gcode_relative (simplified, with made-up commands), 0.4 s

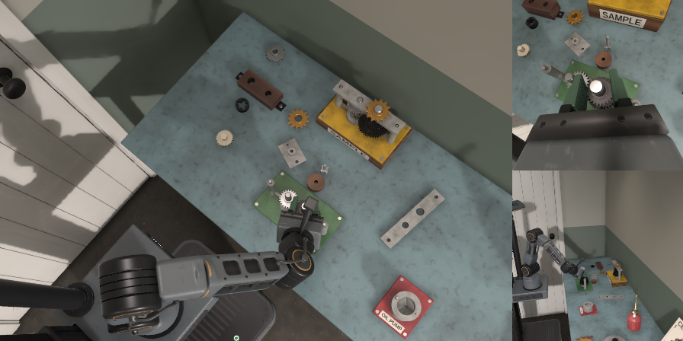R 483 -158 113, 72 39 -57, 49 -87 2, 38. Base. Camera 287 -322 1251, 16 26 -95, 65 -76 -10

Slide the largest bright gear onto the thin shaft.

G91 G1 X-0.5 Y4.3 Z46.3 A0.0 B0.0 C0.2 S37.5
